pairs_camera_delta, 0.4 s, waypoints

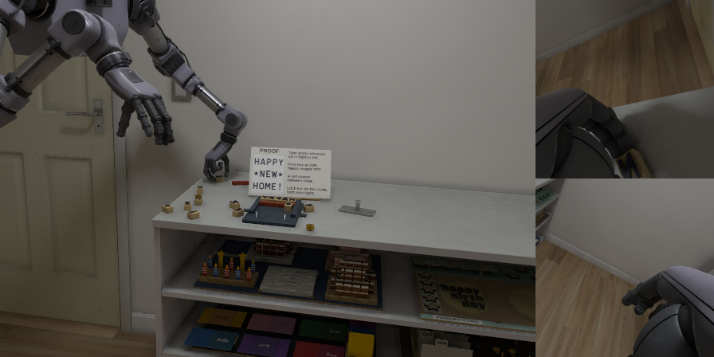R -255 -90 1116, -3 97 26, 90 14 -40, 96, tips 15 -12 123, 26 105 124, 5 106 125, -16 106 122, -40 102 103. L -184 -10 2063, 18 93 32, 93 -26 24, 37, tips 15 -21 125, 23 -73 125, 5 -73 126, -11 -40 66, -27 -38 59. Base. Camera 558, 4 -96 -26

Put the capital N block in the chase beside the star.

R: position x=+0 y=+0 z=+0 | L: position x=+0 y=+4 z=+1 rotation rx=+0.1 ry=+0.0 rz=-0.1 grip=-22 thumb thumb_x=+0 thumb_y=-5 thumb_z=+0 index index_x=+0 index_y=+7 index_z=+0 middle middle_x=+0 middle_y=+6 middle_z=+0 ring ring_x=+0 ring_y=+0 ring_z=-1 little little_x=+0 little_y=+0 little_z=+0
